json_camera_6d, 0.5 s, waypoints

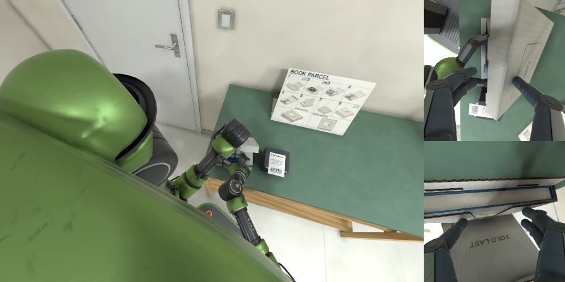R 111 77 832, -14 -50 85, -99 6 -13, 94, tips 0 -56 146, 12 55 146, -12 55 147. L 111 29 744, 10 51 85, 15 -85 50, 61, tips 0 41 145, 12 -38 147, -12 -38 147. Base. Camera 809, 0 -49 -87
{"right": {"position": [0.111, 0.077, 0.832], "rotation": [-0.012, 0.862, 0.507, -0.990, 0.062, -0.128], "gripper": 0.094, "thumb": [0.000, -0.056, 0.146], "index": [0.012, 0.055, 0.146], "middle": [-0.012, 0.055, 0.147]}, "left": {"position": [0.111, 0.029, 0.744], "rotation": [-0.984, -0.073, 0.163, 0.146, -0.855, 0.498], "gripper": 0.061, "thumb": [0.000, 0.041, 0.145], "index": [0.012, -0.038, 0.147], "middle": [-0.012, -0.038, 0.147]}, "base": [0.000, 0.000, 0.000]}

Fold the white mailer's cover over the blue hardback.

{"right": {"position": [0.109, 0.101, 0.814], "rotation": [-0.023, 0.878, 0.478, -0.990, 0.048, -0.136], "gripper": 0.093, "thumb": [0.000, -0.055, 0.146], "index": [0.012, 0.055, 0.147], "middle": [-0.012, 0.055, 0.147]}, "left": {"position": [0.110, 0.045, 0.748], "rotation": [-0.987, -0.079, 0.139, 0.144, -0.818, 0.557], "gripper": 0.057, "thumb": [0.000, 0.036, 0.145], "index": [0.012, -0.039, 0.147], "middle": [-0.012, -0.039, 0.147]}, "base": [0.000, 0.000, 0.000]}
